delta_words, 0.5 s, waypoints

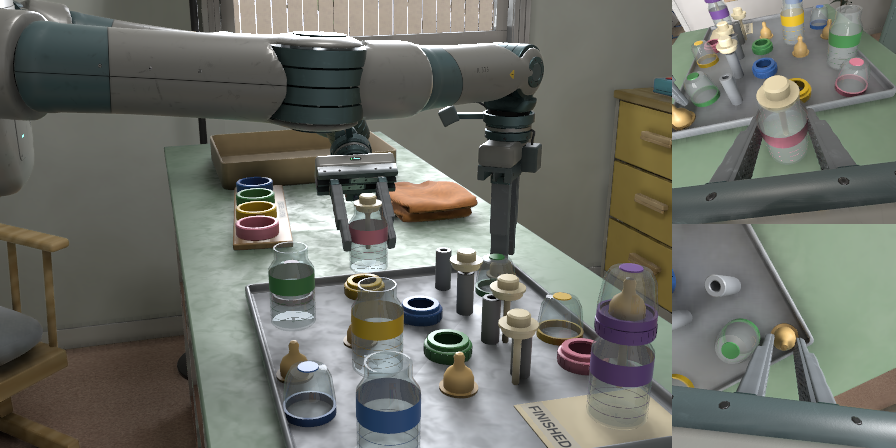R 234 396 1066, 0 100 0, 44 0 90, 27. L 41 392 1112, 12 50 -86, -99 0 -14, 56. Base. Camera 442, -1 31 95, 100 2 0

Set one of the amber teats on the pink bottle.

R left 5 up 28 away 1 ccw 3 close 18 L right 0 tipaway 0 close 5 B500500500
